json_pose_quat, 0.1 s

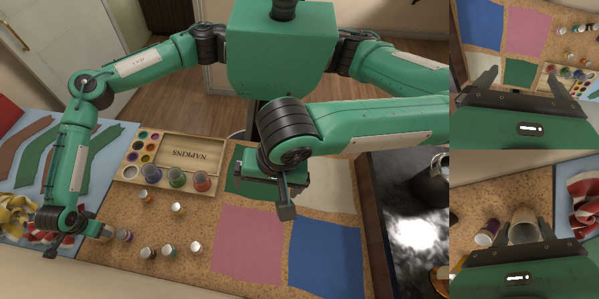R 706 -522 50, 0 0 -100, -2 -100 0, 59. L 578 3 375, 0 0 -100, 0 -100 0, 110. Base. Camera 762 -43 817, -51 -12 -85, -18 98 -3
{"right": {"position": [0.706, -0.522, 0.050], "rotation": [0.002, -1.000, 0.009, 0.002], "gripper": 0.059}, "left": {"position": [0.578, 0.003, 0.375], "rotation": [0.001, -1.000, 0.000, 0.001], "gripper": 0.110}, "base": [0.000, 0.000, 0.000]}

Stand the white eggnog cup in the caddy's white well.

{"right": {"position": [0.705, -0.522, 0.065], "rotation": [0.001, -1.000, 0.009, 0.001], "gripper": 0.055}, "left": {"rotation": [0.000, -1.000, 0.000, 0.000]}}
